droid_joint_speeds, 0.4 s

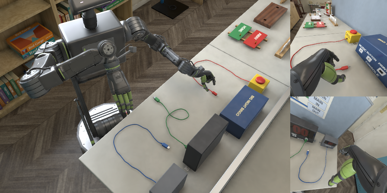R joints 113 21 -79 109 -100 100 -94, 427 -10 389, 0 0 -100, 100 0 0, 96, tips 15 -12 123, 21 106 124, 4 106 125, -13 107 122, -28 104 102. L joints -25 35 24 116 -7 -77 121, 338 576 57, 61 20 -77, 32 -95 0, 34, tips 15 -13 124, 15 -81 125, 6 -43 74, -10 -41 65, -22 -39 59. Torso joints 404. Base. Camera 1073 -243 1279, -54 28 -79, 45 89 0

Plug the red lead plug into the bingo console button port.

[0.00, 0.00, 0.00, 0.00, 0.00, 0.00, 0.00, 0.00, 0.000, 0.000, 0.000, 0.000, 0.000, 0.000, 0.000, 0.000, 0.000, 0.000, 0.000, 0.000, 0.000, 0.000, 0.000, 0.15, 0.00, -0.13, -0.38, -0.08, 0.32, 0.00, 0.88, 0.001, -0.037, 0.001, 0.001, 0.046, -0.001, 0.000, 0.000, 0.000, 0.000, 0.000, 0.000, 0.000, 0.000, 0.000, 0.000, 0.000, 0.000, 0.000]
